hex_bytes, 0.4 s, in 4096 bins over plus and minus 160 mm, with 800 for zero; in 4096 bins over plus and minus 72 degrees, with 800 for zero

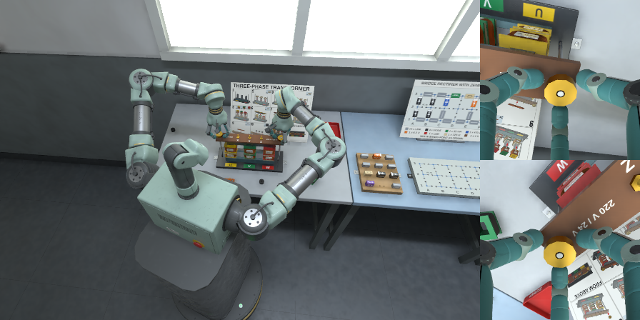R 155 980 838, 0 100 0, -17 0 99, 38, tips 0 -27 146, 23 13 146, -24 13 147. L -131 980 871, 0 100 0, -83 0 -56, 37, tips 0 26 146, 23 -13 146, -23 -13 147. Base. Camera 1175, -3 81 59, 100 3 0

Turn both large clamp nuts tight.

8077F57F97FF8012A3BB78008008008008008008008008007FA7FC7FA80E8002ADBB08008008008087F4800800800800800800800
